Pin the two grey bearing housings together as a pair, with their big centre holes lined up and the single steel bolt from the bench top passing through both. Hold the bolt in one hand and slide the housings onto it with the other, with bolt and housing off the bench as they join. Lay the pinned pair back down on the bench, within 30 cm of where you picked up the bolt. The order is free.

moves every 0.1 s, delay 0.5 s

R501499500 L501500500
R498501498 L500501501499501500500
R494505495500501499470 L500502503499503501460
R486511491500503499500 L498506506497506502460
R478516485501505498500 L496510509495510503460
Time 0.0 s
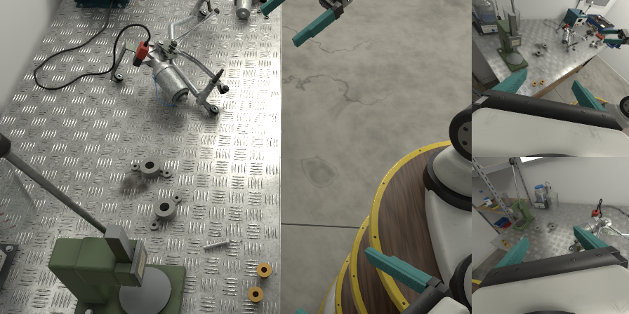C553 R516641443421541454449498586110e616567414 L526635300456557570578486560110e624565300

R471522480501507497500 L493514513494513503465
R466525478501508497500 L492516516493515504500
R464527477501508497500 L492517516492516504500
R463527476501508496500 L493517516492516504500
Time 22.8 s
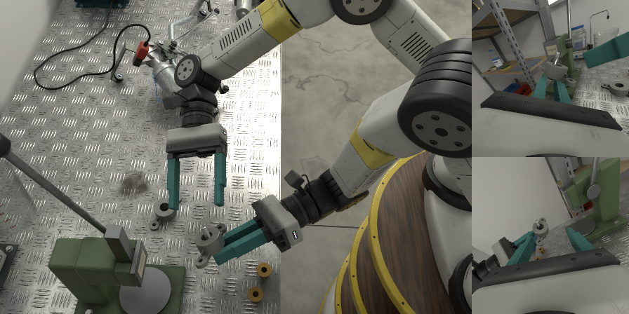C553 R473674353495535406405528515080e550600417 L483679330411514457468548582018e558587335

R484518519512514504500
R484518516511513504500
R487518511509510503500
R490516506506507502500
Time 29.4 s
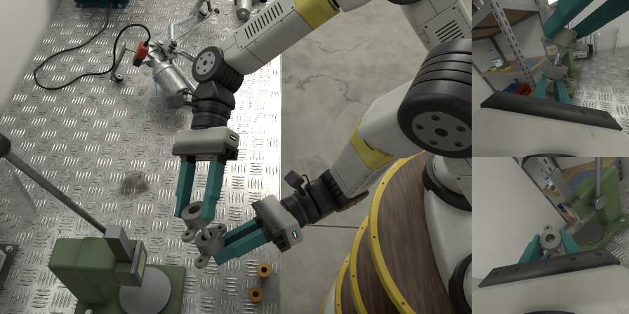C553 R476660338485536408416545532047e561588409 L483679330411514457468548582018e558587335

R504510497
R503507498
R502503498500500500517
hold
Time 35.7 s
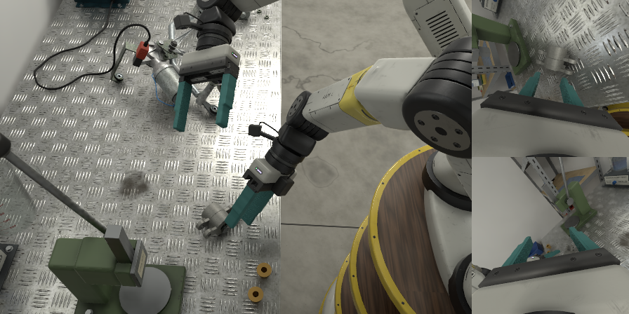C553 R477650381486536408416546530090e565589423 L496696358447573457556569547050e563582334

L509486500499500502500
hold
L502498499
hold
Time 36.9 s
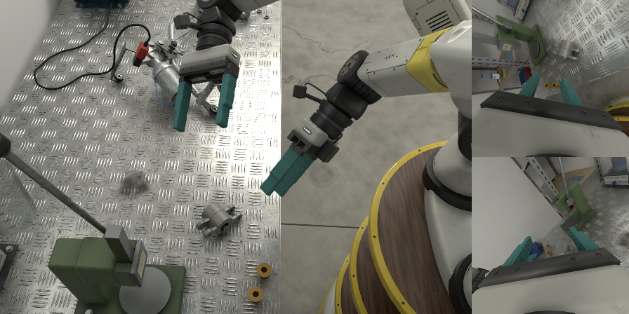C553 R477650381486536408416546531090e564590423 L510676361440565453548576543050e577574331

hold
hold
hold
hold
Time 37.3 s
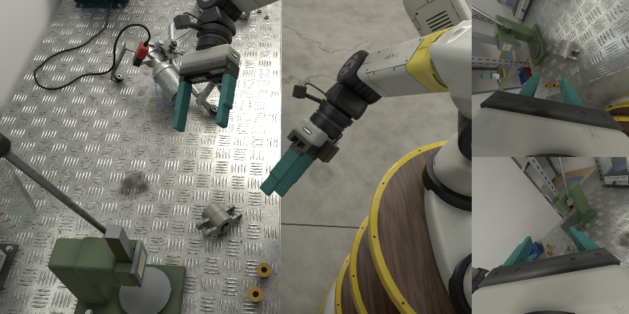C553 R477650381486536408416546531090e564590423 L510676361440565453548576543050e577574331

done
